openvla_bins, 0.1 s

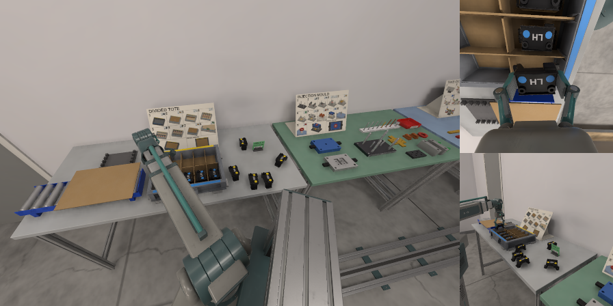R -358 100 860, 0 71 70, 28 68 -68, 69. Base. Camera 799, 0 -71 -70

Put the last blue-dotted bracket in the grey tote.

127 128 128 128 129 129 154 128 128 128
